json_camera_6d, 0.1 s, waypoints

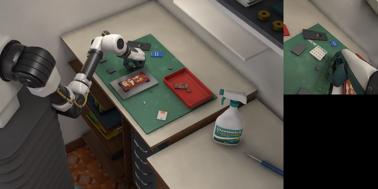R -31 -118 1854, 1 69 73, 84 -40 37, 2, tips 18 34 107, 19 56 108, 6 45 62, -10 43 56, -22 42 51. Base. Camera 2172, -1 -68 -73
{"arm": {"position": [-0.031, -0.118, 1.854], "rotation": [-0.545, -0.608, 0.578, 0.839, -0.400, 0.370], "gripper": 0.002, "thumb": [0.018, 0.034, 0.107], "index": [0.019, 0.056, 0.108], "middle": [0.006, 0.045, 0.062], "ring": [-0.010, 0.043, 0.056], "little": [-0.022, 0.042, 0.051]}, "base": [0.000, 0.000, 0.000]}

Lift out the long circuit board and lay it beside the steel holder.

{"arm": {"position": [-0.031, -0.116, 1.858], "rotation": [-0.545, -0.604, 0.581, 0.838, -0.402, 0.368], "gripper": 0.000, "thumb": [0.018, 0.040, 0.103], "index": [0.020, 0.049, 0.104], "middle": [0.006, 0.045, 0.063], "ring": [-0.010, 0.044, 0.055], "little": [-0.021, 0.041, 0.052]}, "base": [0.000, 0.000, 0.000]}
